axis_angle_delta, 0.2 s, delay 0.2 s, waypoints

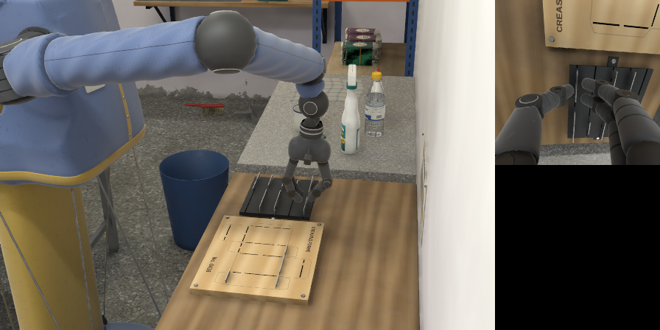R 666 117 59, -8 0 -100, -98 -16 8, 12, tips 0 -18 177, 15 16 178, -15 17 178. Base. Camera 1135 -1424 936, -34 83 -44, 93 36 -4

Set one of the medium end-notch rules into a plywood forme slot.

position: 0.0 0.2 -2.1; rotation: -0.05 1.00 0.02 0.9; gripper: 1.2; thumb: 0.0 0.0 0.0; index: 0.0 0.0 0.0; middle: 0.0 0.0 0.0
base: 0.0 0.0 0.0
